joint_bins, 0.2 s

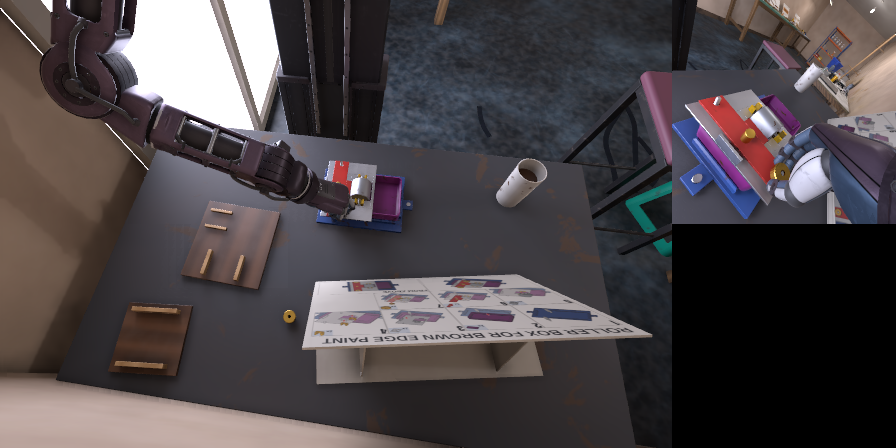R joints 42 25 -107 93 53 -28 -22, 252 49 56, 0 0 -100, -17 98 0, 16, tips 13 25 104, 20 53 105, 5 55 105, -8 34 53, -17 33 48. Torso joints 902. Base. Camera 575 107 694, -41 -7 -91, -14 99 -1

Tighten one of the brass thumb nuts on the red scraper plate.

107 135 152 136 91 117 160 6 127 127 128 128 127 128 128 127 127 128 128 127 128 128 127 128 128 128 128
